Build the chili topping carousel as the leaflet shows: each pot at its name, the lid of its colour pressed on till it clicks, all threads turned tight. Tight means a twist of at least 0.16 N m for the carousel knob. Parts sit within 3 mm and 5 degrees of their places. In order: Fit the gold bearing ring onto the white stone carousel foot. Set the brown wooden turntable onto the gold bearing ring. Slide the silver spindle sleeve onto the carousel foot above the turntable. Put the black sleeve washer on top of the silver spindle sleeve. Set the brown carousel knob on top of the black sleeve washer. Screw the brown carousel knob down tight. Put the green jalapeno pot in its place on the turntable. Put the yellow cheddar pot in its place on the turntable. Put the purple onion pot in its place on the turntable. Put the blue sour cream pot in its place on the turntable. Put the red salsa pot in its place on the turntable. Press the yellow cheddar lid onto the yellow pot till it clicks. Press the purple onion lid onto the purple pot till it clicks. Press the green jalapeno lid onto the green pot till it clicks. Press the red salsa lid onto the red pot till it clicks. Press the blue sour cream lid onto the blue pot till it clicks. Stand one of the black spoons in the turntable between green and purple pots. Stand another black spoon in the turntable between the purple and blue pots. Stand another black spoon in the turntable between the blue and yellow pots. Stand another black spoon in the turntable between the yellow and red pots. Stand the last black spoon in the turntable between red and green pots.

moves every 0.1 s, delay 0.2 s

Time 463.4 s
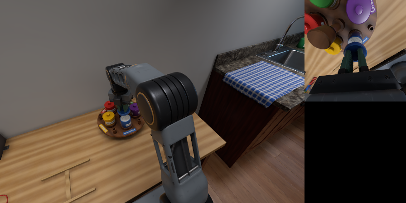C541 R465621373500600501598500480016e506546304

R500517499
R500515500
R500513500
R500513500
R500513499
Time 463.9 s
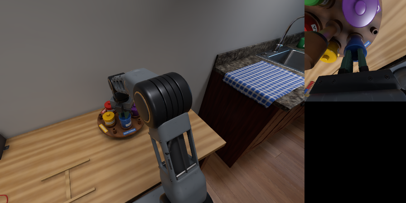C541 R464631373500600500598500480016e504547307

R500514500
R500515500
hold
hold
R500506500
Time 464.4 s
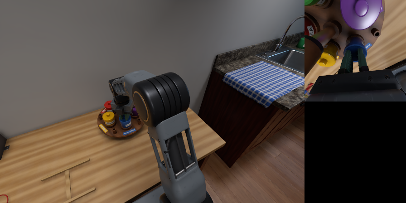C541 R464634374500600502598501480017e503548308

R500500500
R500494500
R500489499
R500490500
hold
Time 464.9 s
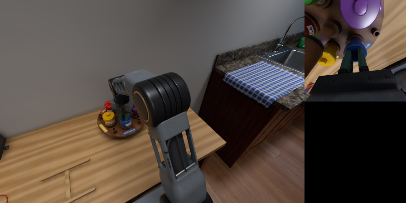C541 R465633373500600500598500480017e504548307

hold
R500503500
R500507500
R500508500
R500505500500500500516
hold
